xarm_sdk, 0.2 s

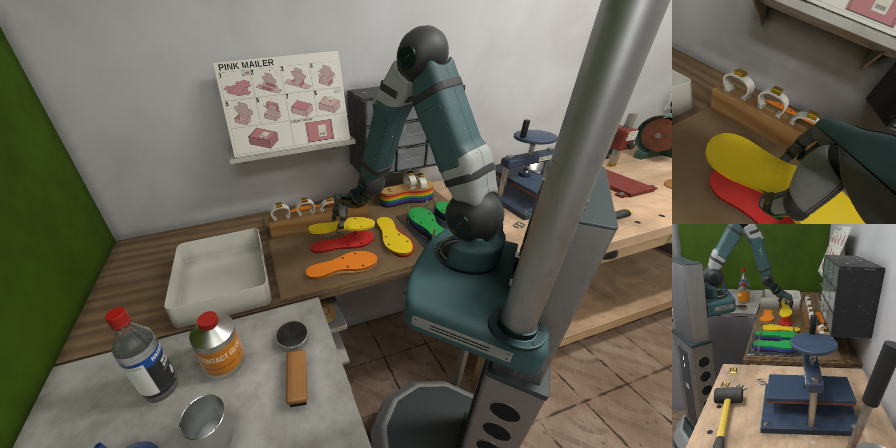R 491 -126 997, 23 24 -94, 72 -69 0, 28, tips 16 17 124, 15 75 125, 6 45 63. Base. Camera -6 635 1581, 46 -70 -54, -86 -51 -6
arm.set_servo_cartesian([490.7, -125.7, 996.9, 179.9, -19.5, 46.1])
arm.set_gripper_position(246)
arm.move_thumb(15.6, 17.3, 124.3)
arm.move_index(15.4, 75.4, 125.5)
arm.move_middle(6.0, 44.8, 62.7)
base.move(0.0, 0.0, 0.0)

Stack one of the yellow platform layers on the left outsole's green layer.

arm.set_servo_cartesian([490.7, -125.6, 996.8, 179.8, -19.4, 46.0])
arm.set_gripper_position(110)
arm.move_thumb(16.4, 28.4, 122.5)
arm.move_index(16.5, 63.7, 123.5)
arm.move_middle(6.0, 44.8, 62.6)
base.move(-2.8, 0.0, 0.7)
